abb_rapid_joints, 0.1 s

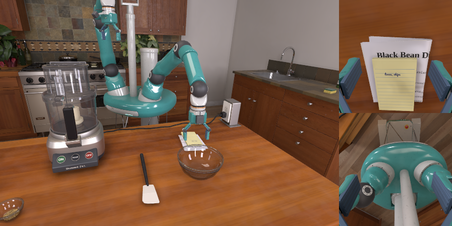R joints -58 24 63 -11 110 55, 301 41 452, 0 0 -100, 0 -100 0, 96. L joints 47 34 79 -16 49 -5, 413 606 46, 6 4 -100, 56 -83 0, 91. Torso joints 587. Camera 1192 840 493, -84 -40 -37, -44 90 3
T_ROB_R: MoveAbsJ [-57.6,23.7,62.9,-11.3,110.2,55.2], vmax, fine, tool0;
T_ROB_R: g_MoveTo 96.0;
T_ROB_L: MoveAbsJ [46.8,33.7,78.9,-16.4,49.2,-4.9], vmax, fine, tool0;
T_ROB_L: g_MoveTo 91.2;
Set_torso [587.4];

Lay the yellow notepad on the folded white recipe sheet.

T_ROB_R: MoveAbsJ [-57.6,23.6,63.0,-11.3,110.1,55.2], vmax, fine, tool0;
T_ROB_L: MoveAbsJ [47.6,27.2,90.2,-18.0,44.0,-1.0], vmax, fine, tool0;
T_ROB_L: g_MoveTo 96.0;
